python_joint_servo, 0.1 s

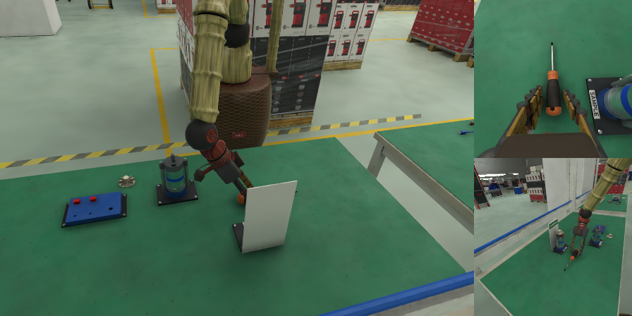R joints 20 34 35 81 38 50 -143, 587 -57 30, -2 51 -86, 100 6 1, 47. Torso joints 245. Base. Camera 1233 -266 677, -77 20 -60, 22 98 4
arm.servo_j([0.341, 0.587, 0.604, 1.420, 0.671, 0.870, -2.503])
arm.gripper.move(0.047)
torso.move(0.245)
base.move(0.000, 0.000, 0.000)

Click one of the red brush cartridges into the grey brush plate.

arm.servo_j([0.342, 0.560, 0.594, 1.435, 0.658, 0.889, -2.479])
